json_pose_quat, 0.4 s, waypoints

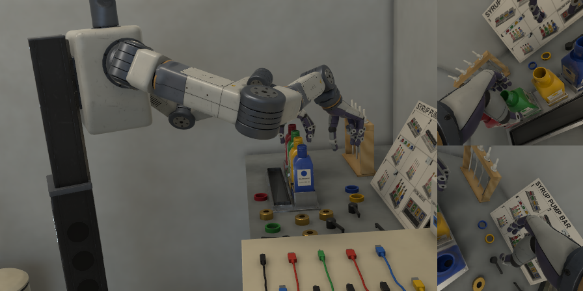R 633 -254 189, 0 0 -100, 99 15 0, 57, tips 15 13 124, 24 84 125, 6 87 125, -10 40 65, -21 39 59. L 609 -14 158, 0 0 -100, -92 40 0, 69, tips 15 -4 124, 20 -89 126, 4 -89 125, -13 -88 122, -28 -90 109. Base. Camera -164 -1436 587, 32 91 -26, 93 -35 -9
{"right": {"position": [0.633, -0.254, 0.189], "rotation": [0.001, -0.652, -0.758, -0.001], "gripper": 0.057, "thumb": [0.015, 0.013, 0.124], "index": [0.024, 0.084, 0.125], "middle": [0.006, 0.087, 0.125], "ring": [-0.010, 0.040, 0.065], "little": [-0.021, 0.039, 0.059]}, "left": {"position": [0.609, -0.014, 0.158], "rotation": [0.003, 0.548, -0.836, 0.001], "gripper": 0.069, "thumb": [0.015, -0.004, 0.124], "index": [0.020, -0.089, 0.126], "middle": [0.004, -0.089, 0.125], "ring": [-0.013, -0.088, 0.122], "little": [-0.028, -0.090, 0.109]}, "base": [0.000, 0.000, 0.000]}

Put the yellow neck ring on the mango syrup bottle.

{"right": {"position": [0.679, -0.237, 0.080], "rotation": [-0.001, -0.659, -0.752, -0.002], "gripper": 0.066, "thumb": [0.015, 0.006, 0.124], "index": [0.024, 0.087, 0.125], "ring": [-0.010, 0.040, 0.066], "little": [-0.022, 0.039, 0.059]}, "left": {"position": [0.585, 0.032, 0.241], "rotation": [0.004, 0.548, -0.837, 0.000], "gripper": 0.068, "thumb": [0.015, -0.005, 0.124], "index": [0.020, -0.089, 0.125], "middle": [0.004, -0.088, 0.125], "ring": [-0.013, -0.089, 0.122], "little": [-0.027, -0.090, 0.109]}}
